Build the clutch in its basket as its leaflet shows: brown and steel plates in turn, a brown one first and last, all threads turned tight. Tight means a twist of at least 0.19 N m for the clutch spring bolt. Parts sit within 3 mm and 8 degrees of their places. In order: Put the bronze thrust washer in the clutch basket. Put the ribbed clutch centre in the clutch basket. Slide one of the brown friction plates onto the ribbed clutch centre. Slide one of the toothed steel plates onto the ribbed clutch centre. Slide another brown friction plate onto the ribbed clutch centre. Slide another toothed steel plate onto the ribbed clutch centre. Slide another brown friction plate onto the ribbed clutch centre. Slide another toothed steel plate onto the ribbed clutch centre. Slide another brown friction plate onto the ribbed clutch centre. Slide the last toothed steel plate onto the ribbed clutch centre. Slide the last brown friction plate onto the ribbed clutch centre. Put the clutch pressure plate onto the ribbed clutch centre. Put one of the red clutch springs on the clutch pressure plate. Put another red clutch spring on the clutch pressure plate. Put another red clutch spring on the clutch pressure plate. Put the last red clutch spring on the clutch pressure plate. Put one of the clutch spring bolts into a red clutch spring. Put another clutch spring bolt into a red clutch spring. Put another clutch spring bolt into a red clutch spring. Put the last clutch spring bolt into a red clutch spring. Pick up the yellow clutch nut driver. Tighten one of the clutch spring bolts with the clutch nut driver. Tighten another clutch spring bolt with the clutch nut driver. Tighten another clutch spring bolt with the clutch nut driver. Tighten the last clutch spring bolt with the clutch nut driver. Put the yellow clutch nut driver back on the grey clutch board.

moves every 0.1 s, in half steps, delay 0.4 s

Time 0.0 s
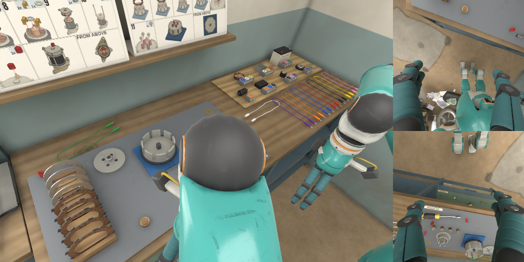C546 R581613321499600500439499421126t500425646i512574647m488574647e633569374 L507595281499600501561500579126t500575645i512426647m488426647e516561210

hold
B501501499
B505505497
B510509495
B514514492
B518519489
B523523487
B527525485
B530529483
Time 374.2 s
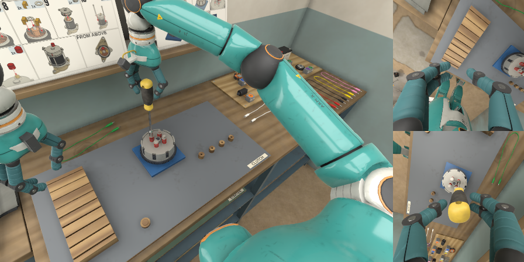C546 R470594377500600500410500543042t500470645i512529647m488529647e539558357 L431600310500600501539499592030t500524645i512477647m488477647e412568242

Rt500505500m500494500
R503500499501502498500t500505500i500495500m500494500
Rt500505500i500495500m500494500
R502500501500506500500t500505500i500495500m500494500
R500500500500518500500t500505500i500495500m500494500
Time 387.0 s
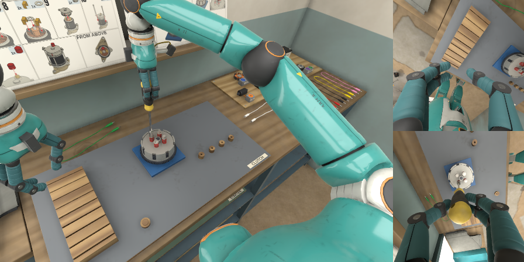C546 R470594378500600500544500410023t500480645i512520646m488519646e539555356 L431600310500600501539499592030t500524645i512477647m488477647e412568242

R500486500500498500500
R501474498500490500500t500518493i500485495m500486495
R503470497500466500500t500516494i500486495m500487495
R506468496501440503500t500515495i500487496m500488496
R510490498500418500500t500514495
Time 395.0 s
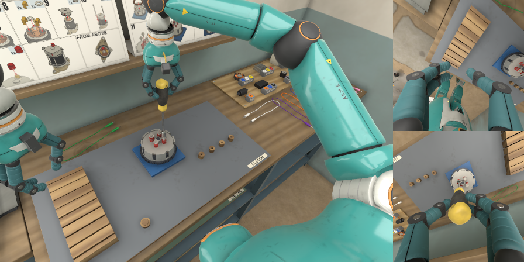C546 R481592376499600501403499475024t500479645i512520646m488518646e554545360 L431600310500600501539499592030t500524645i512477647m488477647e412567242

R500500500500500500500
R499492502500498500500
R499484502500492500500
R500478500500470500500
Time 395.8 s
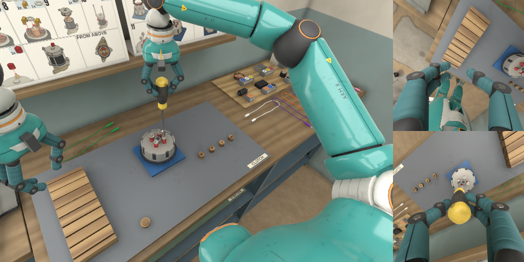C546 R481590376500600501402500480024t500479645i512520646m488518646e553544359 L431600310500600501539499592030t500524645i512477647m488477647e412567242

R500500500498394499500
R500502500501394498500
R498502499501396498500
R499500497499394497500
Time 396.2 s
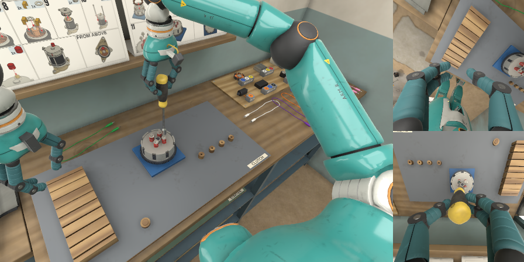C546 R481588376500600501432501427024t500479645i512520646m488518646e552545359 L431600310500600501539499592030t500524645i512477647m488477647e412567241

R501500498499394497500
R500502500498394499500
R500502500498396499500
R500500500498394499500
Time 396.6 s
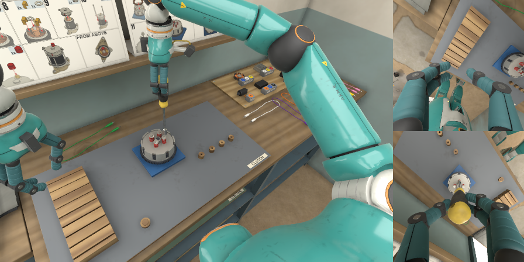C546 R481588376500600502505501400024t500479645i512520646m488518646e552548360 L431600310500600501539499592030t500524645i512477647m488477647e412567241

R500500500499394497500
R500502500499396497500
R500500500498396499500
R500500500498396499500
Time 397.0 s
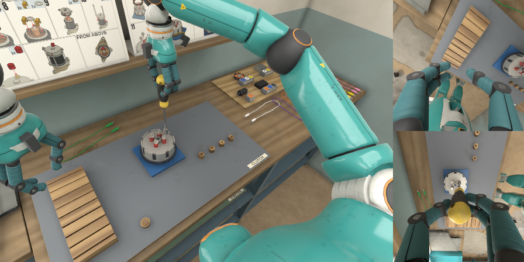C546 R481588376500600502574501433024t500479645i512520646m488518646e552550361 L431600310500600501539499592030t500524645i512477647m488477647e412567241

R502500501498396499500
R501502498498394499500e503492499
R500500500498394499500
R500498500500396500500e503494499
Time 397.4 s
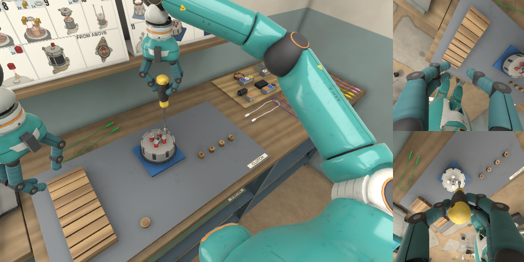C546 R481588375500600501600500505024t500479645i512520646m488518646e551552362 L431600310500600501539499592030t500524645i512477647m488477647e412567242

R500502500498394499500
R500500500498394499500
R500502500498396499500
R500500500498394499500e503496499
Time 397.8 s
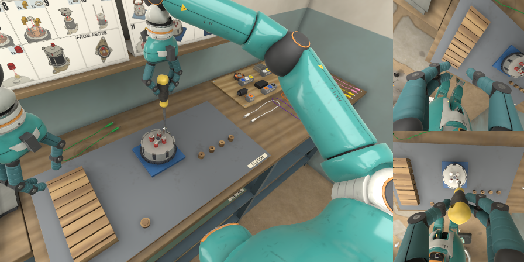C546 R481588376500600501567499574024t500479645i512520646m488518646e552551362 L431600310500600501539499592030t500524645i512477647m488477647e412567241

R500500500499394497500
R500500500500396500500e500496500
R501502498498400499500
R502502501498420499500
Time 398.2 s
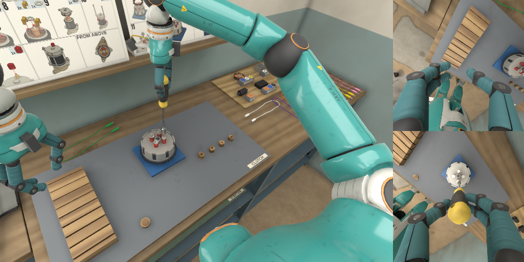C546 R481589375500600501494499600024t500479645i512520646m488518646e552553362 L431600310500600501539499592030t500524645i512477647m488477647e412567241

R500504500498448499500
R500504500500472500500
hold
hold
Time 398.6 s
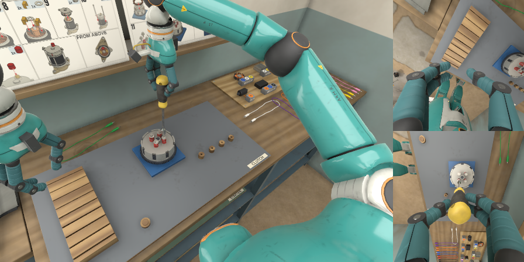C546 R481589375500600501428500569024t500479645i512520646m488518646e552552362 L431600310500600501539499592030t500524645i512477647m488477647e412567242

R500498500500500500500
hold
hold
hold
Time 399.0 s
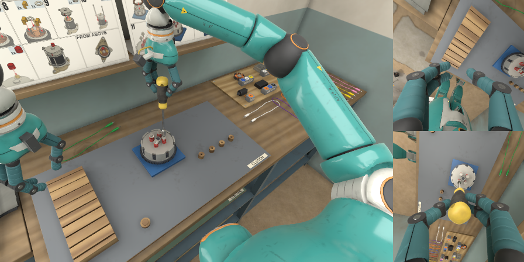C546 R481590375500600501417500555024t500479645i512520646m488518646e552553362 L431600310500600501539499592030t500524645i512477647m488477647e412567242

R498496499500520500500
R498494499501540498500
R499494497499546497500
R499494497498544499500
R500496500500528500500
hold
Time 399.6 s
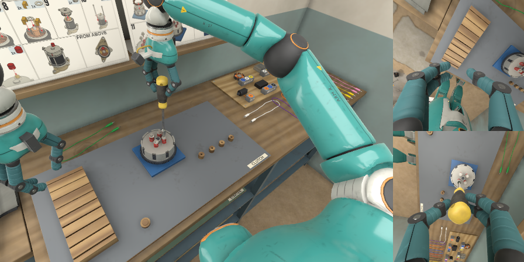C546 R481589375500600501422500563024t500479645i512520646m488518646e552553362 L431600310500600501539499592030t500524645i512477647m488477647e412567242

hold
Rt500514495m500492498
hold
hold
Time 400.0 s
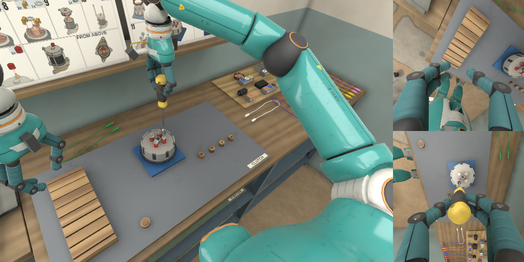C546 R481588375501600500441501581024t500479645i512520646m488518646e550552361 L431600310500600501539499592030t500524645i512477647m488477647e412567242

hold
R500502500500492500500
R502506501500476500500
R502510501500466500500
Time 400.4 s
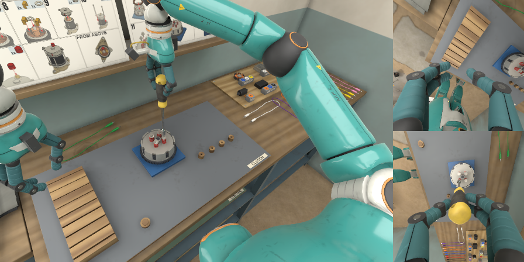C546 R481588375501600500441501581024t500479645i512520646m488519647e551552361 L431600310500600501539499592030t500524645i512477647m488477647e412567242

R502514501502468501500
R500512500502478501500
R500508500
R499506497
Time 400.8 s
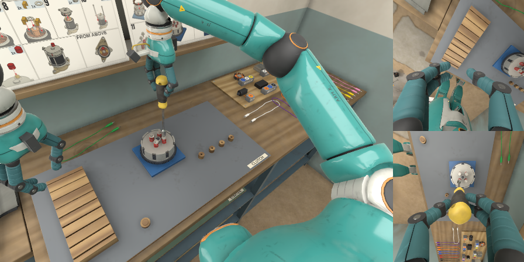C546 R481589375501600500432501573024t500479645i512521646m488519647e551552362 L431600310500600501539499592030t500524645i512477647m488477647e412567242

R500508500
R500508500498506499500
R500508500498518499500
R500508500500534500500
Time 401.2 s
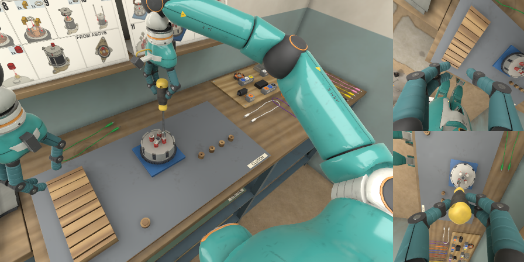C546 R481592375501600501423500564024t500479645i512521646m488519647e552554363 L431600310500600501539499592030t500524645i512477647m488477647e412567242

R500508500501554498500
R500508500501570498500
R498506499500582500500
R498506499500588500500
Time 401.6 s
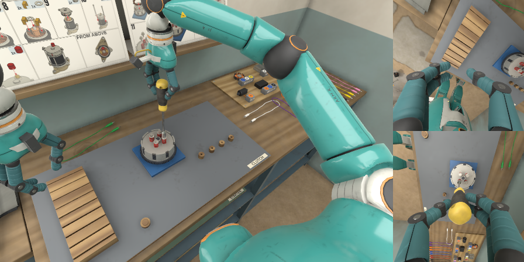C546 R481592375501600501429500570024t500479645i512521646m488519647e552554363 L431600310500600501539499592030t500524645i512477647m488477647e412567241

R500506500501590498500
R498506499501590498500
R498506499500588500500
R499504502500590500500
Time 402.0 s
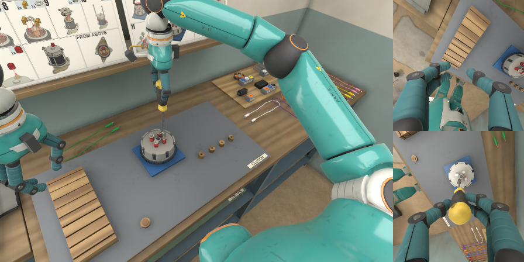C546 R481592375501600500474500597024t500479645i512521646m488519647e552553362 L431600310500600501539499592030t500524645i512477647m488477647e412568242

R499506502500590500500
R497506501500590500500
R497506501500590500500
R499506502500590500500
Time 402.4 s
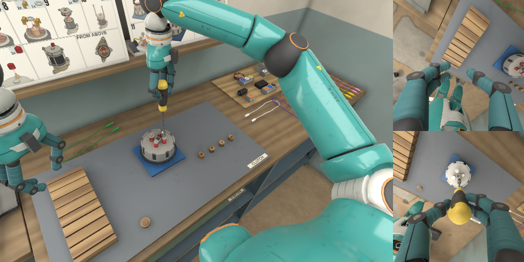C546 R481592375501600500539500592024t500479645i512521646m488519647e551552362 L431600310500600501539499592030t500524645i512477647m488477647e412567242

R499506502500590500500
R499506502500590500500
R499506502500590500500
R498506504501590498500
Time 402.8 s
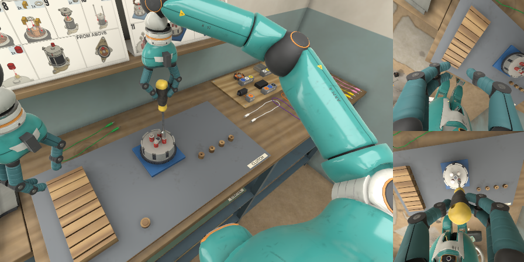C546 R480592375500600499587500549024t500479645i512521646m488519647e552551362 L431600310500600501539499592030t500524645i512477647m488477647e412567242

R498506504501590498500
R499506502500590500500
R501506503500590500500
R501506503500590500500i500490497m500490497
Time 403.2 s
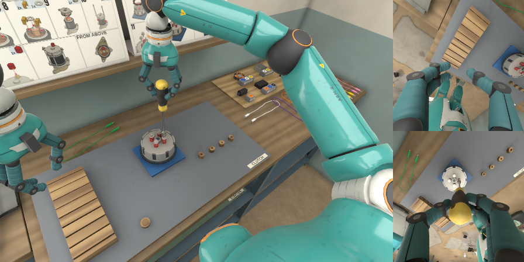C546 R480592375499600499599501485024t500479645i512521646m488519647e552550361 L431600310500600501539499592030t500524645i512477647m488477647e412567242

R501506503500590500500
R501506503500590500500
R501506503500590500500
R503506503500590500500
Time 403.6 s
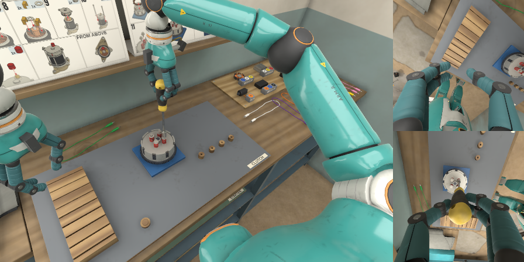C546 R480592375499600499569500428024t500479645i512521646m488519647e552549361 L431600310500600501539499592030t500524645i512477647m488477647e412567242

R503506503501590498500
R502506501501590498500
R502506501500588500500
R504506502500588500500
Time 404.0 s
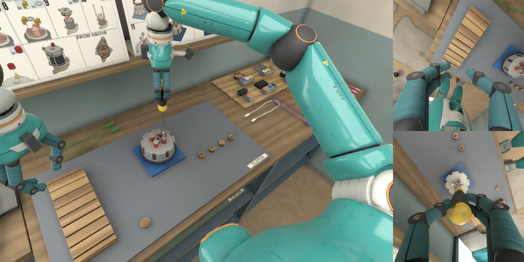C546 R480592376498600500510500400024t500479645i512521646m488519647e553547360 L431600310500600501539499592030t500524645i512477647m488477647e412567242

R502506501500590500500
R502504501501590498500
R503506499501590498500
R503506499500580500500
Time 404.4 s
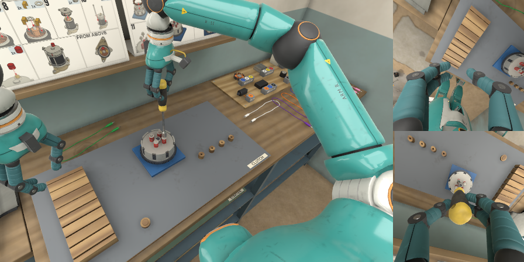C546 R481592376499600501447500415024t500479645i512521646m488519647e553545360 L431600310500600501539499592030t500524645i512477647m488477647e412567242

R502506501500562500500
R502506501500538500500
R500506500500518500500
hold
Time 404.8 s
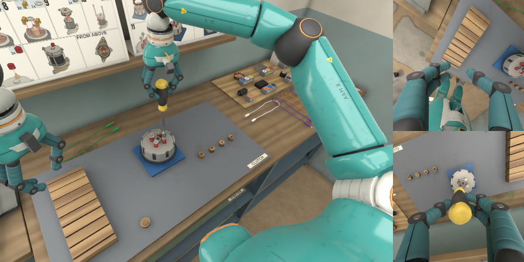C546 R481592376500600502406500465024t500479645i512521646m488519647e553543359 L431600310500600501539499592030t500524645i512477647m488477647e412567242

hold
R499488502501496498500
R499478502499488497500
R500476500498464499500
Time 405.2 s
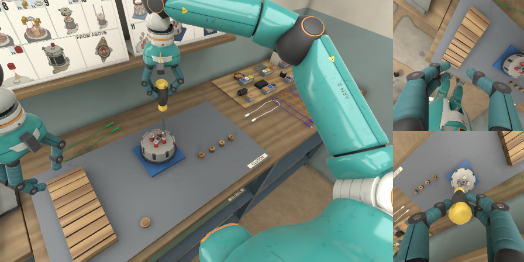C546 R481592376499600502401499488024t500479645i512521646m488519647e554542358 L431600310500600501539499592030t500524645i512477647m488477647e412567242

R501484498500438500500
R500494500501416498500
R500498500499402497500
R500502500499400497500
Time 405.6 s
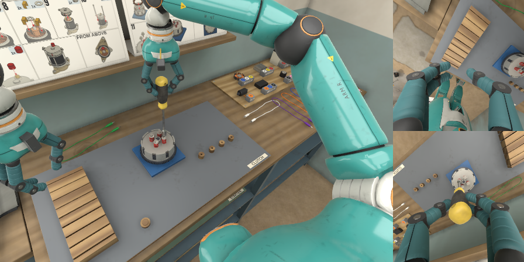C546 R481589376500600501402500480024t500479645i512521646m488519647e553542358 L431600310500600501539499592030t500524645i512477647m488477647e412567242

R500502500498398499500
R500500500498396499500
R500500500499398497500
R500502500501398498500
